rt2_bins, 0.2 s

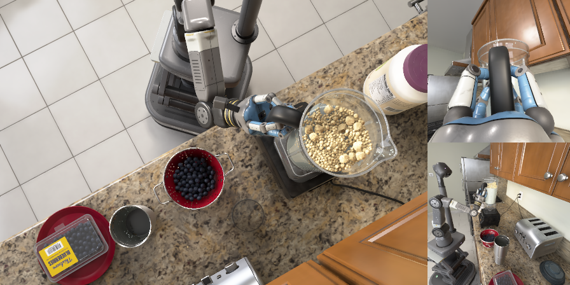R 298 286 427, 2 64 77, 66 57 -50, 0, tips 0 -8 118, 7 0 117, 0 5 117, -4 0 117. Camera 466 172 1149, -12 -1 -99, -28 96 2

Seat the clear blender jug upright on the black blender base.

0 126 136 127 128 128 134 255 128 128 128 128 128 128 128 128 128 128 128 128
